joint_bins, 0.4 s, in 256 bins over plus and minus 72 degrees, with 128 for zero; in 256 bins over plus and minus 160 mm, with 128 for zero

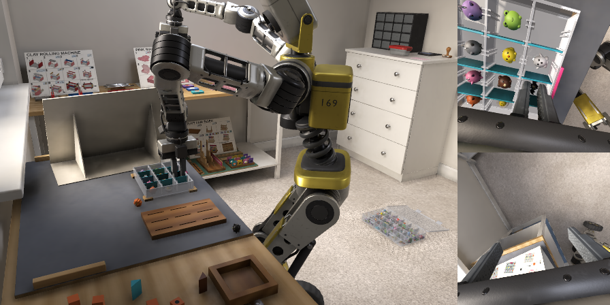R joints 125 29 -125 46 -59 92 74, 586 -317 333, 15 0 -99, -88 -45 -13, 110. L joints -63 144 39 120 93 -50 23, 363 181 35, 0 0 -100, -76 -65 0, 13. Torso joints 377. Base. Camera -73 1189 551, 24 -90 -37, -96 -27 1

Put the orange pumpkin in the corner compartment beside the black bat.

128 128 128 128 128 128 128 255 132 126 129 129 132 125 125 31 128 128 128 128
